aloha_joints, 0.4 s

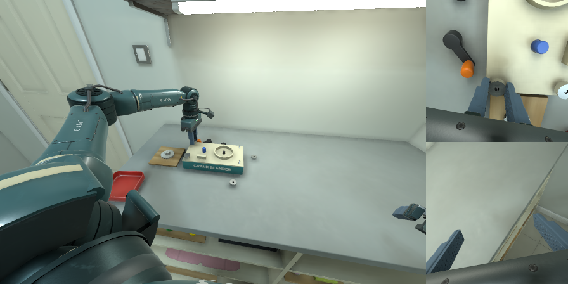R joints 93 52 -85 136 -129 98 -86, 451 -203 153, 69 -18 -70, -26 -96 -1, 110. L joints 111 66 -118 78 -80 83 119, 484 480 72, 1 0 -100, -94 -35 -1, 24. Torso joints 333. Base. Head 39 34. Camera 99 55 440, 65 52 -56, 62 -78 0
[1.936, 1.158, -2.053, 1.354, -1.396, 1.454, 2.075, 0.22, 1.617, 0.910, -1.488, 2.369, -2.256, 1.718, -1.494, 1.00, 0.333, 0.000, 0.000, 0.000, 0.673, 0.589]

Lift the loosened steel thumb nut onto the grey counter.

[1.930, 1.157, -2.041, 1.353, -1.403, 1.463, 2.805, 0.00, 1.617, 0.910, -1.489, 2.369, -2.256, 1.717, -1.494, 1.00, 0.333, 0.000, 0.000, 0.000, 0.671, 0.588]
